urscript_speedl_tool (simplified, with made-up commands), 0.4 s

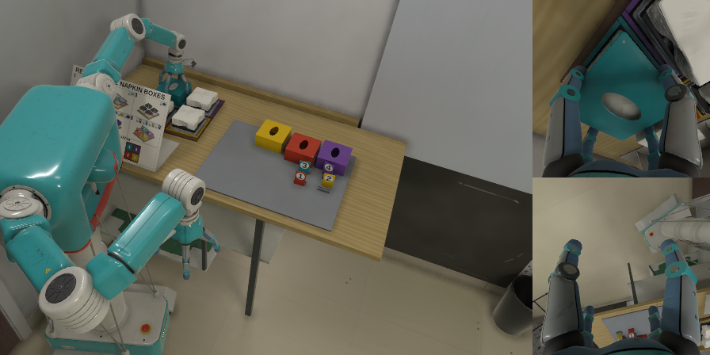R -110 888 634, 0 100 0, -10 0 99, 126, tips 0 -73 124, 73 0 123, 0 73 123, -72 0 123. L -315 1133 1689, -10 99 -11, 95 6 -32, 114, tips 0 68 124, 66 0 125, 0 -59 124, -62 0 126. Base. Camera 2023, 7 70 71, 100 -9 0

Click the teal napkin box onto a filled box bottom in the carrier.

right: speedl(in_tool([0.000, 0.000, 0.000, 0.00, 0.00, 0.00]), a=5)
right: rq_move(1)
right: set_thumb([0.000, 0.000, 0.000])
right: set_index([0.000, 0.000, 0.000])
right: set_middle([0.000, 0.000, 0.000])
right: set_ring([0.000, 0.000, 0.000])
left: speedl(in_tool([-0.007, -0.007, -0.050, -0.03, 0.03, 0.00]), a=5)
left: rq_move(54)
left: set_thumb([0.000, 0.000, 0.000])
left: set_index([0.000, 0.000, 0.000])
left: set_middle([0.000, 0.000, 0.000])
left: set_ring([0.000, 0.000, 0.000])
set_base([0.000, 0.000, 0.000])
